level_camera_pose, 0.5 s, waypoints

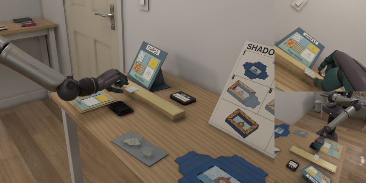R -64 475 1052, 61 67 42, 55 -74 39, 10, tips 15 29 125, 15 65 126, 6 44 74, -10 40 66, -21 39 60. Base. Camera 533, -1 43 90, 100 2 0
R484619513561567542555426539010t500500500i500500500m500500500r500500500l500500500 B500500500

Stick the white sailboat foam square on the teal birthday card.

R493624517562564544553423537010t500500499
